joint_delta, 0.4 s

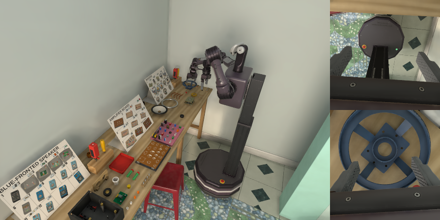R joints 98 47 -125 59 -60 7 -29, 606 -488 889, 17 -18 -97, -72 -69 0, 88. L joints 156 10 -114 123 -41 49 -150, 307 -19 1130, 0 0 -100, 0 -100 0, 110. Torso joints 745. Base. Camera -138 1579 1964, 38 -73 -57, -88 -48 3

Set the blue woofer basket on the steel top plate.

R455475501447531515492485 L500499499498500500499500 B500500500
